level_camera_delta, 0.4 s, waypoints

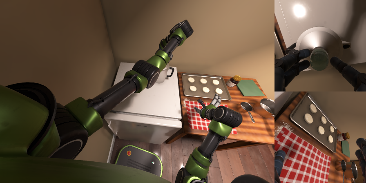R 438 610 315, 45 51 73, 60 -78 17, 126, tips 0 -75 146, 12 74 147, -12 74 147. L 183 522 618, 0 100 0, -93 0 38, 37, tips 0 27 146, 12 -26 147, -12 -26 146. Base. Camera 1577, 0 83 55, 100 0 0

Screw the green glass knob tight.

R500500500500500500500i500500500m500500500 L500501500500500500491t500495500i500506500m500505500 B500500500
